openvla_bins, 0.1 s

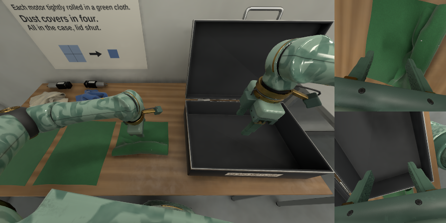R 243 32 404, 0 62 79, -15 78 -61, 66. L -110 70 554, 3 42 91, 0 91 -42, 62. Base. Head 8 52. Camera 569, 0 -62 -78

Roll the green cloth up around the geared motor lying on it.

128 128 128 128 128 128 152 123 137 123 130 128 128 143 128 128 128 128 128
